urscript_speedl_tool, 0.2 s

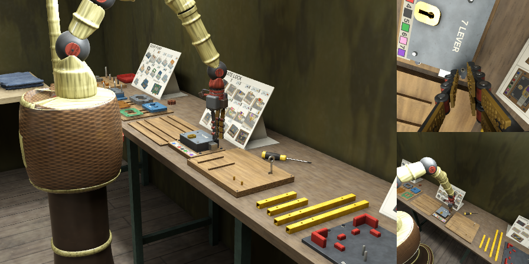R 72 728 2050, 0 100 0, 61 0 79, 15. Base. Camera 801, 0 33 94, 100 1 0

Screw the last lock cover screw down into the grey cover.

speedl(in_tool([0.003, 0.014, -0.003, 0.02, -0.01, -2.25]), a=5)
rq_move(225)
set_base([0.000, 0.000, 0.00])
